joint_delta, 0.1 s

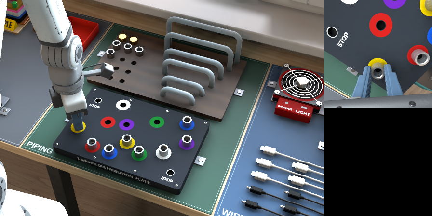R joints -1 35 133 -1 12 56, 438 5 33, 0 0 -100, -81 -59 0, 21. Torso joints 495. Camera -251 -409 939, 64 19 -74, 27 -96 -1

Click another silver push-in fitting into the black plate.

R500507498500495500479
